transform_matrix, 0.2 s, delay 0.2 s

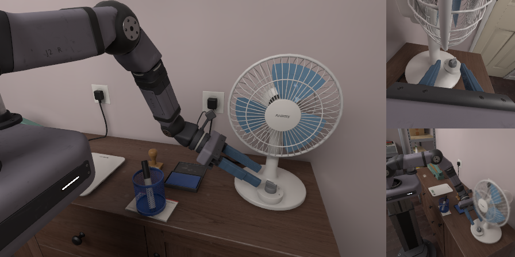R 407 451 76, 89 0 -46, 0 -100 0, 60. Camera 397 -106 452, -27 88 -40, 96 29 -1
matrix: 0.456 0.004 0.890 0.407 0.006 -1.000 0.002 0.451 0.890 0.004 -0.456 0.076; gripper: 0.060

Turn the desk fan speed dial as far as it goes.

matrix: 0.457 -0.004 0.889 0.352 0.003 -1.000 -0.005 0.468 0.889 0.005 -0.457 0.104; gripper: 0.075
